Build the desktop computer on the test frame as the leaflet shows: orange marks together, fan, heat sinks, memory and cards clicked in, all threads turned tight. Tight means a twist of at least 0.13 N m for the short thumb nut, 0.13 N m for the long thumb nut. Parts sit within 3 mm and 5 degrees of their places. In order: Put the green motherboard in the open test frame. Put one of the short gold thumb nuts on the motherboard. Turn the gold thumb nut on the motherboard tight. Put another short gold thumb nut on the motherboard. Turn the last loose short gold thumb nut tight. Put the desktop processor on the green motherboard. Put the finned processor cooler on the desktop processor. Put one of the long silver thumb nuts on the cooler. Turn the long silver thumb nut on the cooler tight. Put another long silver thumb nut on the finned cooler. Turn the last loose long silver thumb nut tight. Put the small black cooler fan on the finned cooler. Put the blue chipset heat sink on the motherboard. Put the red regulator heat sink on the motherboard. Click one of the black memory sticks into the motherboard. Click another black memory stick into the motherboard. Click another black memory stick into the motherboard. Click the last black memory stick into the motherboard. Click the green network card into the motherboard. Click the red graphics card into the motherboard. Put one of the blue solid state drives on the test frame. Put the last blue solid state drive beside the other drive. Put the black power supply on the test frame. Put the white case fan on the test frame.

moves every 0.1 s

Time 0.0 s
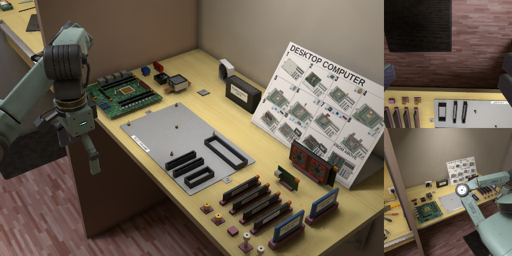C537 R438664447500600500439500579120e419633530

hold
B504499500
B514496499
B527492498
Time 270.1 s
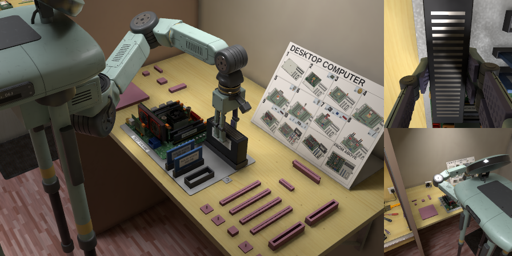C537 R529703522500600500419500441040e467650587

R500503500
R499503500
R499502500
R500502500
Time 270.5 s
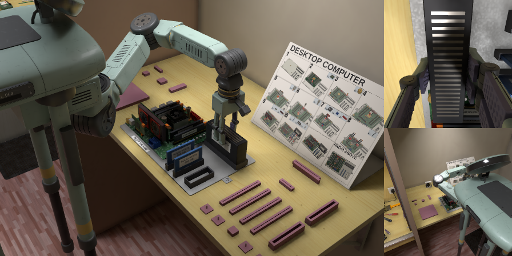C537 R528705522500600500419500442040e467651587

R500503500
R500503500
R500502500
R500502500
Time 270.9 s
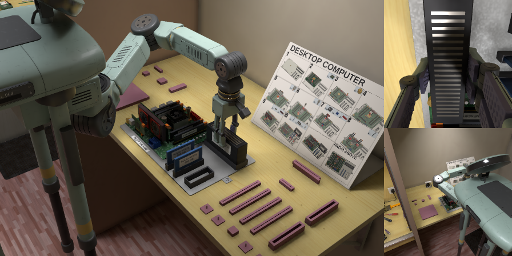C537 R529707522500600500419500441040e467652588

R499501500
hold
hold
R499499500
R499500500500500500510
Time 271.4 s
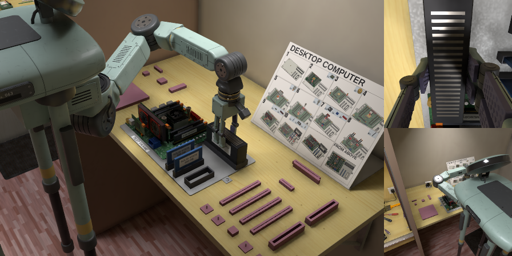C537 R529708522500600500419500441040e467652588

R500500500500500500509
R500500500
hold
R500499500
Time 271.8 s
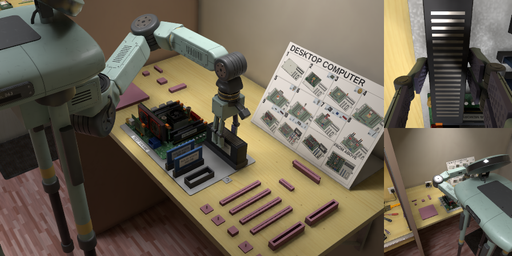C537 R528708522500600500419500441049e467652588

R500490500
R500480501
R500474504
R501474511500501500492
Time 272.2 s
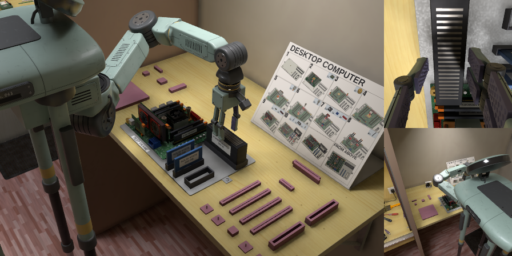C537 R528700523500600500419500441049e466649587

R502479530500502500500
R504485550500503501500
R504491562500503501500
R504496563500503500500
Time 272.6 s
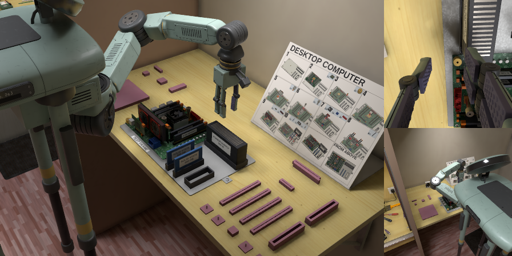C537 R530693545499600500416499445041e457650591

R504498565500504499500
R504498564500504500500e479502506
R505498565501503500500e481493502
R505497564501503500500e487496501
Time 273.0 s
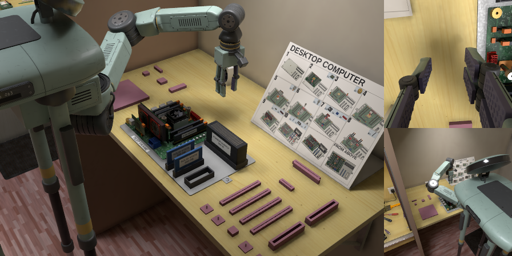C537 R532692572500600499414499449041e448651594

R504498564501504500500
R505498565501504500500
R505498565501504499500
R505498565501504499500
